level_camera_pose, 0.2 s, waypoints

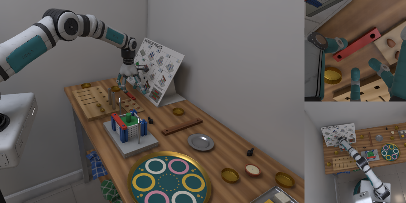R -115 545 1122, 0 100 0, -85 0 -53, 53, tips 0 -35 146, 112 -36 130, 20 28 146, -20 28 147, -113 -37 129. Base. Camera 1416, 2 49 87, 100 -3 0
R471636530500600500415500447053t500500500i500500500m500500500r500500500l500500500 B500500500

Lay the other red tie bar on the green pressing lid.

R471639530500600500414500448047t500504500i501499499m498497500r503496500
